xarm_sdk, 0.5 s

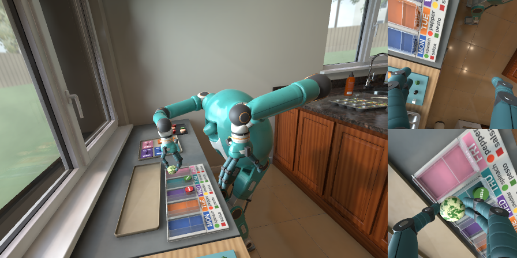R 434 110 88, -3 1 -100, -72 70 3, 43, tips 0 -31 146, 12 27 146, -12 31 147. L 252 483 192, -1 2 -100, -100 -5 1, 126, tips 0 83 141, 12 -82 142, -12 -82 142. Base. Camera 582 982 604, -29 -89 -34, -93 34 -9
right.set_servo_cartesian([433.8, 109.7, 88.3, 178.1, -0.7, -134.2])
right.set_gripper_position(290)
right.move_thumb(0.0, -31.1, 145.6)
right.move_index(11.5, 27.0, 145.9)
right.move_middle(-11.5, 31.0, 147.2)
left.set_servo_cartesian([252.0, 483.0, 191.7, 179.5, 1.0, -87.3])
left.set_gripper_position(850)
left.move_thumb(0.0, 82.9, 140.8)
left.move_index(11.5, -82.4, 141.6)
left.move_middle(-11.5, -82.3, 141.8)
base.move(0.0, 0.0, 0.0)

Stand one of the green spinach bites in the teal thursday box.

right.set_servo_cartesian([439.1, 143.8, 77.1, 177.8, -0.1, -133.5])
right.set_gripper_position(189)
right.move_thumb(0.0, -27.3, 145.0)
right.move_index(11.5, 26.4, 145.9)
right.move_middle(-11.5, 25.7, 146.4)
left.set_servo_cartesian([251.9, 482.7, 191.8, 179.5, 1.0, -87.3])
left.move_thumb(0.0, 83.4, 141.3)
left.move_index(11.5, -83.0, 141.4)
left.move_middle(-11.5, -83.0, 141.5)
